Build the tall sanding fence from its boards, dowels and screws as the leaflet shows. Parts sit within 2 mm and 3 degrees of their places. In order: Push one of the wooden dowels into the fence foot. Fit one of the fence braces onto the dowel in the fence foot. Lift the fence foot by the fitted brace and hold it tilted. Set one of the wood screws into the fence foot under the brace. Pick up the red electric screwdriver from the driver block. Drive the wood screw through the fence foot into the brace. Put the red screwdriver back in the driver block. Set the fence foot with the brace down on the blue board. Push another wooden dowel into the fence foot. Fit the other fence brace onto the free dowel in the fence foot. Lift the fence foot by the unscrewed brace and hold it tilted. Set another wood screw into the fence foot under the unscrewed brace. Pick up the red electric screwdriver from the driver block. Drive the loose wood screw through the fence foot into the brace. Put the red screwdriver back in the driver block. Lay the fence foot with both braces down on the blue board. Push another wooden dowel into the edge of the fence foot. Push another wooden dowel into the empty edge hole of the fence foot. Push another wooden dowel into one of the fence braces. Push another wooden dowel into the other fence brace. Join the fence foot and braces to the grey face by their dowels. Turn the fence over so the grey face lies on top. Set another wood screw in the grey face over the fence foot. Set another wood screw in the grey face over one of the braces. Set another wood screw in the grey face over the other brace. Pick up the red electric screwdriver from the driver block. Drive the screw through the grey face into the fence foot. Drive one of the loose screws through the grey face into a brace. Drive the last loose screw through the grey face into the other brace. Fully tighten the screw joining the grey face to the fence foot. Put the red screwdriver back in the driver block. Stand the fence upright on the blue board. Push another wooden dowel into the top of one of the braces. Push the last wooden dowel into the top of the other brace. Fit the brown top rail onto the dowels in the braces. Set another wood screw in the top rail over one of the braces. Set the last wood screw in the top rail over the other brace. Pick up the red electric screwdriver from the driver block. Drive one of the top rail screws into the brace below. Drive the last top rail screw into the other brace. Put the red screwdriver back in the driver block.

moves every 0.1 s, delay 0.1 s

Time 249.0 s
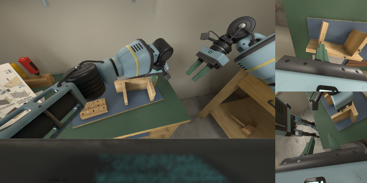C550 R560580337445580476489522597045e621562285 L520608360495598517403499478000e460556307 E500550

L500506501
L499512502
L499515502
L500517502
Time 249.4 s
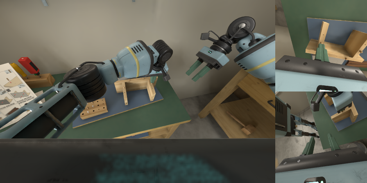C550 R560580337445580476489522597045e621562285 L520610360495598517402499478000e460557307 E500550

L500521503
L499524503
L498525503
L498525503
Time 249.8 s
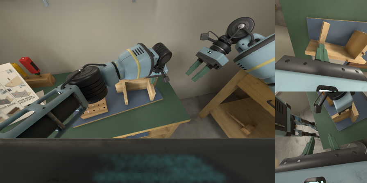C550 R560580338445580476489522597045e621563286 L520613362496598518402500478000e462559307 E500550

hold
L497521503
L497513503e498502501
L497505503
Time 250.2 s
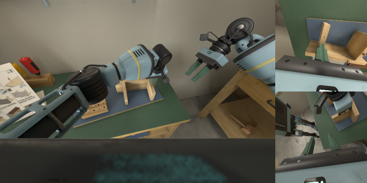C550 R560580338445580476489522597045e621563287 L521613362496598518402500478000e462559307 E500550

L497503503
hold
L497503502
hold
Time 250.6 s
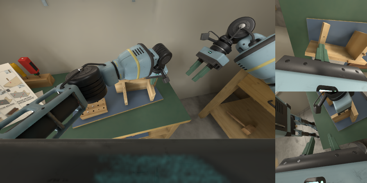C550 R560580337445580476489522597045e621562285 L520613360496599517402499478000e461558307 E500550

hold
hold
L494490499
R497502502501500499500 L487478497
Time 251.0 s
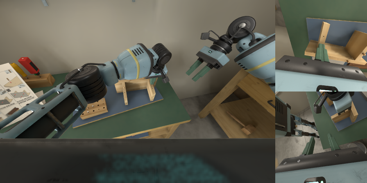C550 R560580337445580476489522597045e621562285 L520613361495599517402499478000e461558307 E500550

R481508509504499495500 L470480498499500500500
R464515516508498492500 L454492499498500500500
R454519521510498490500 L445498501497500500500
R454518522510498489500 L445497502
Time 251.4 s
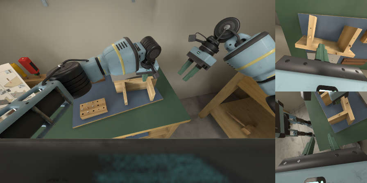C550 R550584342452586482489515598045e616563290 L505606360495599516402499478000e446557310 E500550

R456518521510498489500 L447497501498500500500
R457518520510499489500 L448497500498500499500e452499496
R456518521510499490500 L447497500498500499500
R456517521509498489500 L446496501498500500500
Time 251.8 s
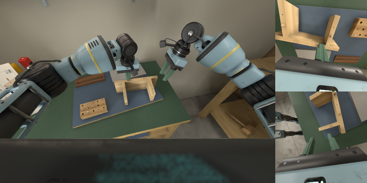C550 R531591351467594494487502599045e601562300 L482603361496599514402500478000e424558309 E500550

R456517521509497489500 L446497501498500500500
R456517521509497489500 L446497502498500500500
R456517521509498489500 L447497501498500500500
R457518520509498489500 L447496501498500500500
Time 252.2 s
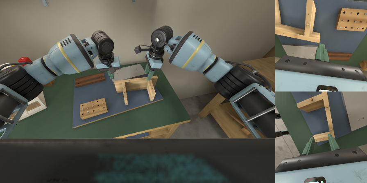C550 R512599361483598506483491598045e581560308 L458602361497599512402499478000e406557304 E500550

R462523519508498490500 L446496501498499500500
R470527517506498492500 L446497501498499500500
R483520510503499495500 L447497501498500500500
R495509504 L451497501e475493484
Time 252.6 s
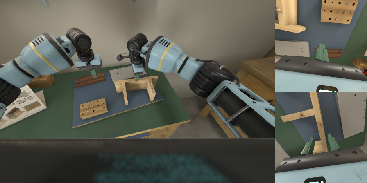C550 R497608368497599515478484596045e559558310 L435600361497600509403499478000e392556297 E500550

L469498501499500500500
L488499500
hold
R500501500
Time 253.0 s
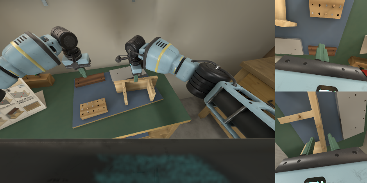C550 R496609369497599516478484596045e556558310 L424599361498600508402499478000e385554293 E500550

hold
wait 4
R500501500
L500501500
hold
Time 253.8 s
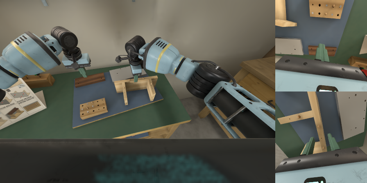C550 R496609369497599516478484596045e556558310 L424599361497600508402499478000e385554293 E500550

hold
hold
R505511503501502501500
R510521505502503501500
R508525505
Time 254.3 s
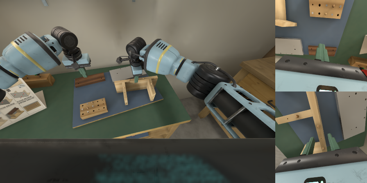C550 R498612369497599517480483596045e557559310 L424599361497600508402499478000e385554293 E500550

R502521504501501500500
R499516503
R499511502
R499506501
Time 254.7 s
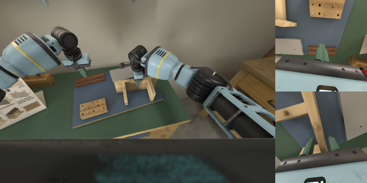C550 R499620371497598518481482596045e557563309 L424599361497600508402499478000e385554293 E500550

hold
hold
R500499500500500500460
R500500500500500500460
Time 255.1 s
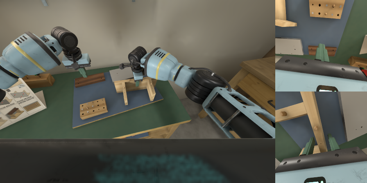C550 R499621371497598518481482596045e556564309 L424599361497600508402499478000e385554293 E500550

R500500500500500500460
hold
hold
hold
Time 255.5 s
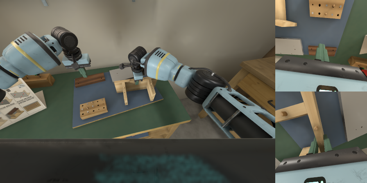C550 R499621371497598518481482597018e556564309 L424599361497600508402499478000e385554293 E500550

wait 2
R500484501
R500468500
R500453500 L500499500
R500452498
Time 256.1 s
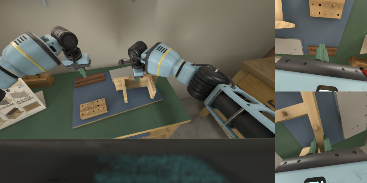C550 R499613371497598518481482596018e557561309 L424599361497600508402499478000e385554292 E500550

R500468499
R499488499
hold
hold
